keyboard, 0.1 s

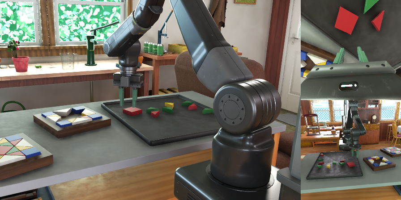R -80 344 1193, 0 100 0, 96 0 -26, 41. Base. Camera 1278, 1 26 96, 100 -2 0

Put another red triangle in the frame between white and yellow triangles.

> d20 f1 w12 e1
